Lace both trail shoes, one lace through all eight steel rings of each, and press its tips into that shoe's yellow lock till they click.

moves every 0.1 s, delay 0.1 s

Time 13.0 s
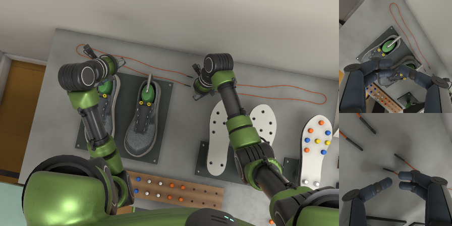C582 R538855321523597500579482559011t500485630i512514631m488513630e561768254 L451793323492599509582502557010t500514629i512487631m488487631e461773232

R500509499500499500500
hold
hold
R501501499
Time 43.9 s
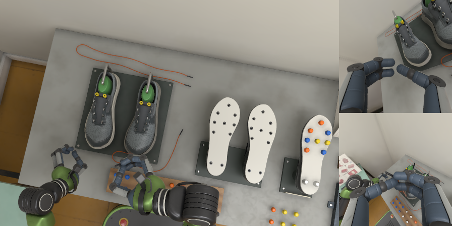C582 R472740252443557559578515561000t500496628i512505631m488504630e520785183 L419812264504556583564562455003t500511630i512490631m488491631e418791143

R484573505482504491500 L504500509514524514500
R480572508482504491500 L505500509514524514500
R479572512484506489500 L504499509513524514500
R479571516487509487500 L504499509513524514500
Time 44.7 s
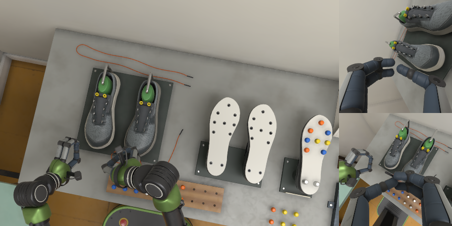C582 R461790261476586544592506538000t500496628i512505631m488504630e513788174 L423812271538536585511590457003t500511630i512490631m488491631e419792149

R485554530501519478500 L504499509513524514500
R487551529501519479500 L504499509513524515500
R495548525501518482500 L505498509513524515500
R506544518501517484500 L505498509513524515500
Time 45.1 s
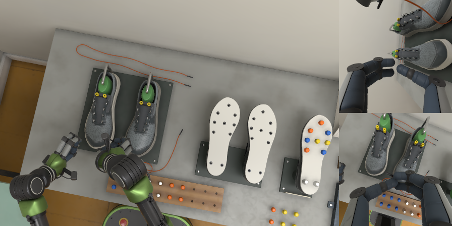C582 R456809271509588546597481517000t500496628i512505631m488504630e505786177 L424812275556532577484595472003t500511630i512490631m488491631e417793155

R522535509500514489500 L505498508513524515500
R534526500500511494500 L505498508512524515500
R541519495499507498500 L505498508512524516500
R542516493498502498500 L505498508512524516500
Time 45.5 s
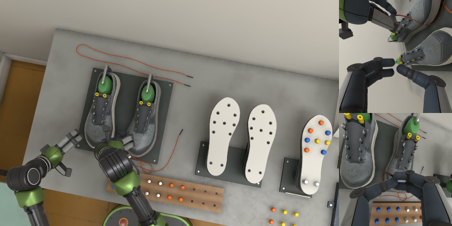C582 R464822274527586543595469501000t500496628i512505631m488504630e507787176 L426811278571533563462592494003t500511630i512490631m488491631e415794163

R539515497496495497500 L505498508512524516500
R535516500494489496500 L505499509512524515500
R531517504493483495500 L507500509511524515500
R528517506492479494500 L510501510511524515500
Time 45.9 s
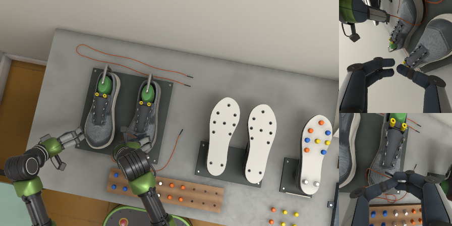C582 R477828274528587540594466509000t500496628i512505631m488504630e511788175 L428811281580539546448583519003t500511630i512490631m488491631e413794171

R524516507492479494500 L516504511511523516500
R520516508493481495500 L523509513511522515500
R514516508495486496500 L531515513509518512500
R509516508497491497500 L536519513506512508500
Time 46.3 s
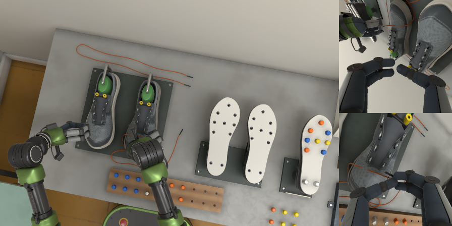C582 R485834277524589539586462534000t500496628i512505631m488504630e512786180 L433814285582550529442569544003t500511630i512490631m488491631e413793178

R504514507 L535520510503506504500
R502512506 L529517507
R501508504 L518511503
R501503502500500500500 L509505500
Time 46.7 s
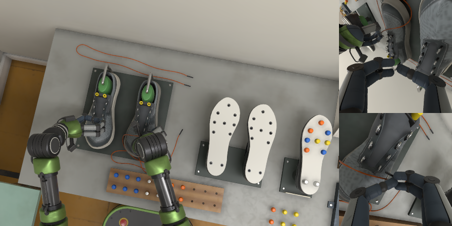C582 R486839280524589538583461540000t500496628i512505631m488504630e512785182 L444821289581553524443564551003t500511630i512490631m488491631e414792180

hold
hold
hold
hold
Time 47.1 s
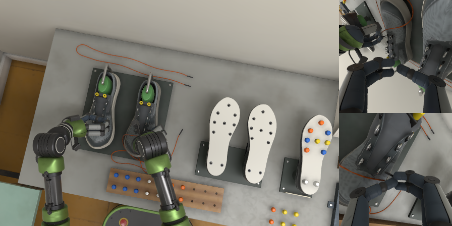C582 R486839280524589538583461540000t500496628i512505631m488504630e512785183 L446821289581553524443564551003t500511630i512490631m488491631e414792180

hold
hold
hold
hold
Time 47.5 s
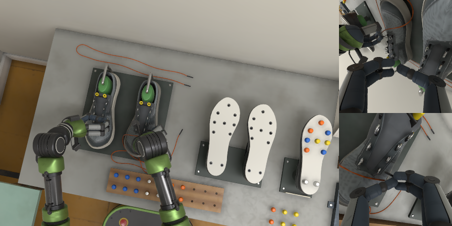C582 R486839280524589538583461540000t500496628i512505631m488504630e512785183 L446821289581553524443564551003t500511630i512490631m488491631e414792180

hold
hold
hold
hold
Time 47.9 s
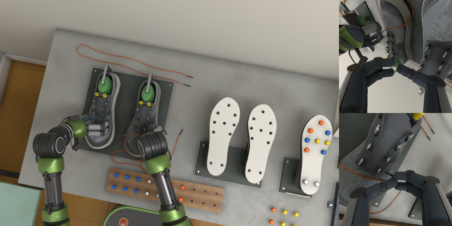C582 R486839280524589538583461540000t500496628i512505631m488504630e512785183 L446821289581553524443564551003t500511630i512490631m488491631e414792180

hold
hold
hold
hold
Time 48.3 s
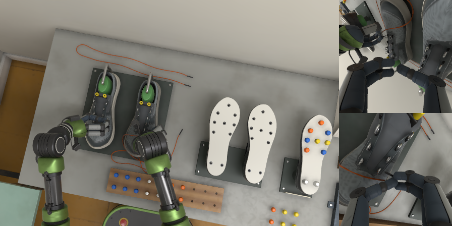C582 R486839280524589538583461540000t500496628i512505631m488504630e512785183 L446821289581553524443564551003t500511630i512490631m488491631e414792180

hold
hold
hold
hold
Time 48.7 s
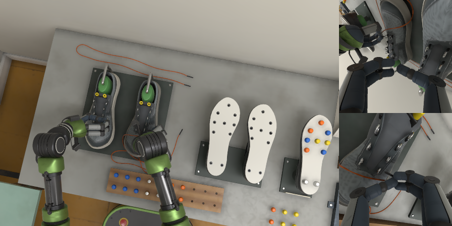C582 R486839280524589538583461540000t500496628i512505631m488504630e512785183 L446821289581553524443564551003t500511630i512490631m488491631e414792180

hold
hold
hold
hold
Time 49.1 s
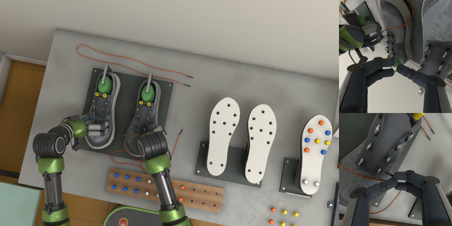C582 R486839280524589538583461540000t500496628i512505631m488504630e512785183 L446821289581553524443564551003t500511630i512490631m488491631e414792180

hold
hold
hold
hold
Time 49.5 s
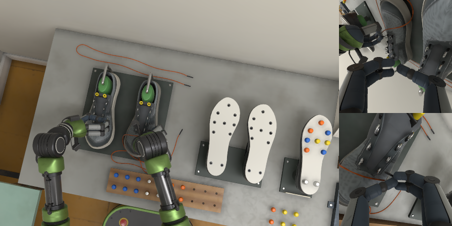C582 R486839280524589538583461540000t500496628i512505631m488504630e512785183 L446821289581553524443564551003t500511630i512490631m488491631e414792180

hold
hold
hold
hold
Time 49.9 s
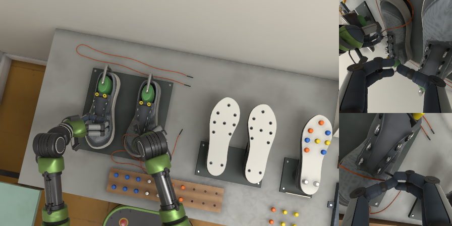C582 R486839280524589538583461540000t500496628i512505631m488504630e512785183 L446821289581553524443564551003t500511630i512490631m488491631e414792180

hold
hold
hold
hold
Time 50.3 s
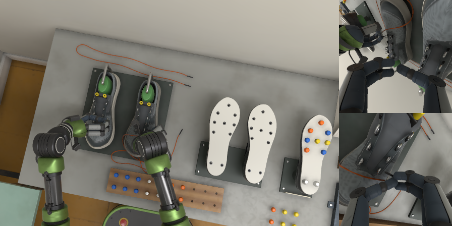C582 R486839280524589538583461540000t500496628i512505631m488504630e512785183 L446821289581553524443564551003t500511630i512490631m488491631e414792180

hold
R500500498505500499500
R498500497508500497500
R496500497508500497500
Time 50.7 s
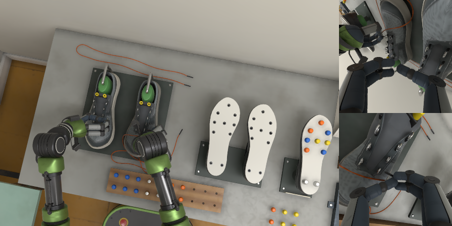C582 R486840280525588540583459539000t500496628i512505631m488504630e512786181 L446821289581553524443564551003t500511630i512490631m488491631e414792180

R494499499
R493500500
R493500501
hold
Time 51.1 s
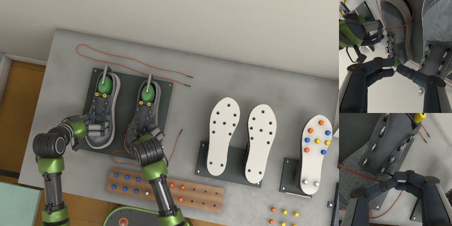C582 R484840280526585545582455536000t500496628i512505631m488504630e511786179 L446821289581553525443564551003t500511630i512490631m488491631e414792180

hold
hold
hold
R499499499501498504500
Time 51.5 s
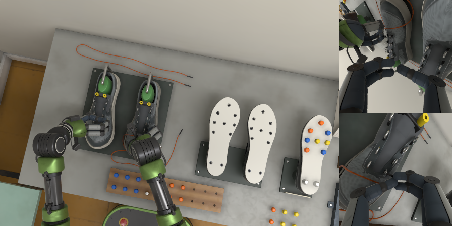C582 R483840280526585545582455536000t500496628i512505631m488504630e511786180 L446821289581553524443564551003t500511630i512490631m488491631e414792180

R497500500502495507500
R496501501503493509500
R495501502503493510500
R494500501503493511500
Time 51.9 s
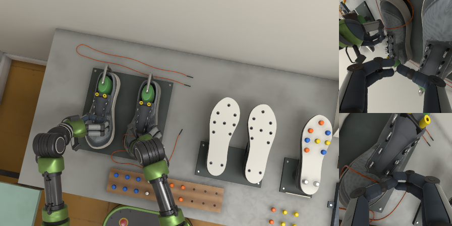C582 R482840281517586548583461540000t500496628i512505631m488504630e513787178 L446821289581553524443564551003t500511630i512490631m488491631e414792180

R495499500503493511500
R497499500
Rt500502499i500497498
Rt500500499i500499499m500500499
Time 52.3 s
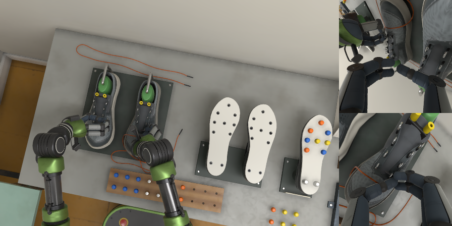C582 R480840281505586551584469545000t500496628i512505631m488504630e515787177 L446821289581553524443564551003t500511630i512490631m488491631e414792180

Rt500496501i500502499m500503500
Rt500494501i500504499m500505500
Rt500494502i500505500m500505501
Rt500493502
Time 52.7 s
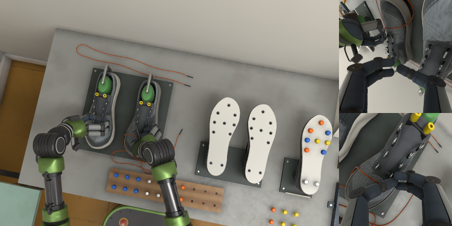C582 R480840281504586551584469545000t500494628i512507630m488507630e515787177 L446821289581553524443564551003t500511630i512490631m488491631e414792180

Rt500494502
Rt500494502
R498499499t500494503
R498492495
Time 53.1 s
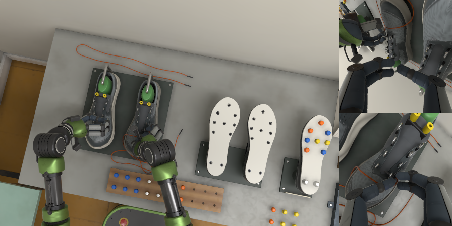C582 R480840281504586551584469545003t500490628i512510631m488509631e515787177 L446821289581553524443564551003t500511630i512490631m488491631e414792180

R498485491502498499500
R498484489509489492500
R498487490516479485500t500502500
R498493493521470478500t500503499
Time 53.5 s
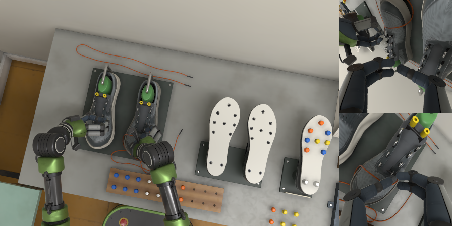C582 R479836279504583556579463549007t500486631i512510631m488510631e515789172 L445821289581553524443564551003t500511630i512490631m488491631e414792180

R499496496522466475500t500503499
R499499498521465473500t500502499
R499499499519465472500
R499500500517464471500
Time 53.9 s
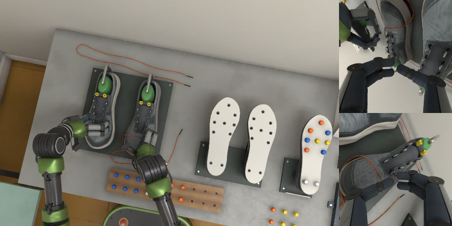C582 R479834278499565576541431559004t500489630i512510631m488510631e516791164 L446821289581553525443564551003t500511630i512490631m488491631e414792180

R499499500516464470500
R499499500514464469500
R498498500512464469500
R499499500510465468500
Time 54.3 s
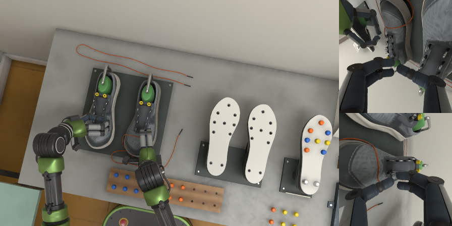C582 R478834279484552584489414551004t500489630i512510631m488510631e517792160 L446821289581553524443564551003t500511630i512490631m488491631e414792180

R499499500509465467500
R499499501507466465500
R499498501506466465500
R498497501504467464500
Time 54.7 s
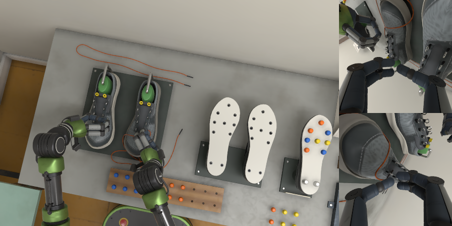C582 R477834279470552580440425526004t500489630i512510631m488510631e517792160 L446821289581553524443564551003t500511630i512490631m488491631e414792180

R498497501503468463500
R497496501502469462500
R498497501501469462500
R497497501499470462500
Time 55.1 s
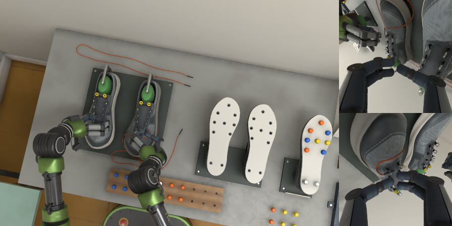C582 R476833280466564569409459494004t500489630i512510631m488510631e515792162 L446821289581553525443564551003t500511630i512490631m488491631e414792180

R497498502498472462500
R497500503498476466500
R497503504498482473500
R498503503499489484500
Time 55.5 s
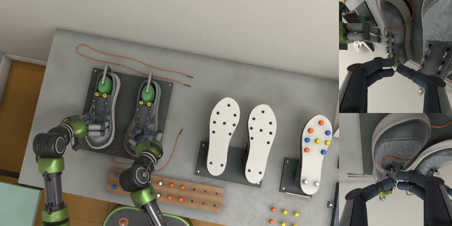C582 R475833281476577559407499463004t500489630i512510631m488510631e512791165 L446821289581553525443564551003t500511630i512490631m488491631e414792180

R499502502
R500500500500499498500
hold
hold
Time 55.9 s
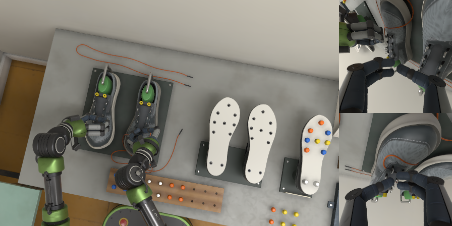C582 R475834282480580557410508457004t500489630i512510631m488510631e511790166 L446821289581553524443564551003t500511630i512490631m488491631e414792180

R502492493
R504486488500502504500
R506485487501510515500
R507491489502519528500
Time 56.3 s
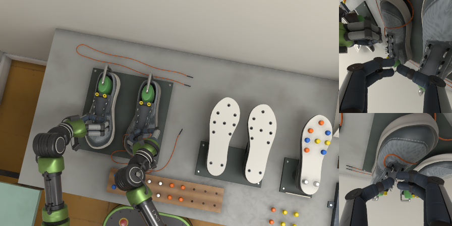C582 R475831280479579557409506459004t500489630i512510631m488510631e513791164 L446821289581553524443564551003t500511630i512490631m488491631e414792180

R506497493502527537500
R506502496501530540500
R504503498500532540500
R504505498498533540500
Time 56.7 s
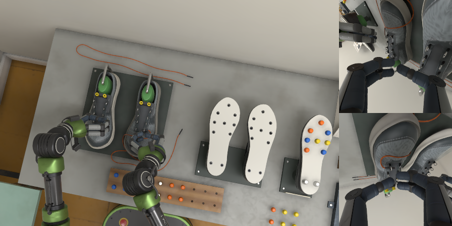C582 R477830278467567567407467487004t500489630i512510631m488510631e516792160 L446821289581553524443564551003t500511630i512490631m488491631e414792180

R503504498496534539500
R503504498495535538500
R503503499494536537500
R503504499492537535500
